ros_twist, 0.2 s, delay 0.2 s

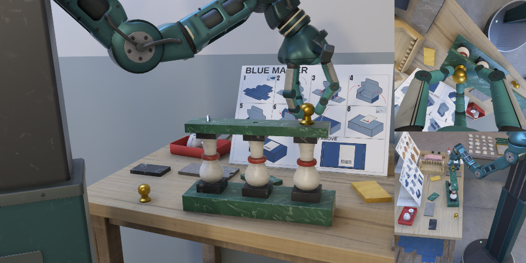R 96 -548 231, 3 -6 -100, 49 87 -4, 30, tips 0 -23 153, 21 12 152, -20 12 153. Base. Camera -714 -151 428, 95 -20 -25, -22 -97 -6

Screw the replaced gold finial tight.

twist: {linear: {x: 0.002, y: 0.003, z: 0.000}, angular: {x: 0.01, y: 0.03, z: -2.12}}
gripper: {position: 0.010}
thumb: {thumb_x: 0.000, thumb_y: 0.008, thumb_z: 0.002}
index: {index_x: 0.000, index_y: 0.000, index_z: 0.000}
middle: {middle_x: 0.000, middle_y: 0.000, middle_z: 0.000}
cmd_vel: {linear: {x: 0.000, y: 0.000}, angular: {z: 0.00}}
